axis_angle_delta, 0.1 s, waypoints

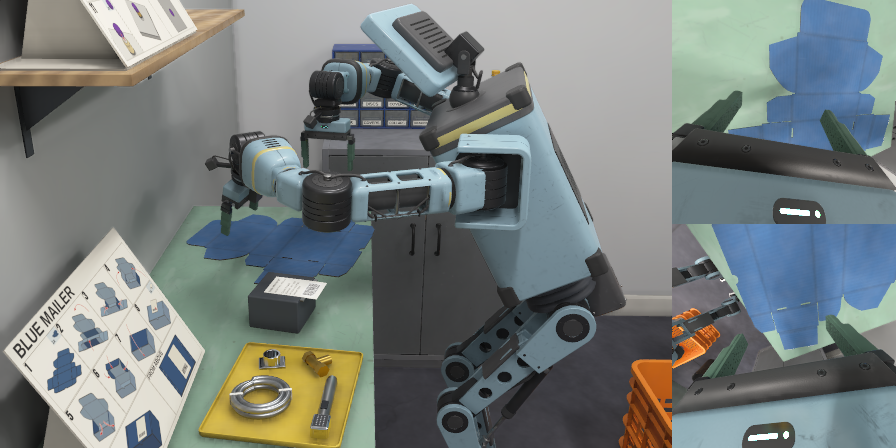R 467 -65 204, 0 -1 -100, 100 -7 0, 110. L 637 155 126, 25 -28 -93, -28 -94 21, 110. Base. Camera 63 1674 751, 20 -91 -37, -98 -21 0

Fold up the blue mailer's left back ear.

right position: 0.0 0.1 0.0
left position: -1.1 0.9 -0.1; rotation: 0.59 0.73 0.35 8.5
base: 0.0 0.0 0.0
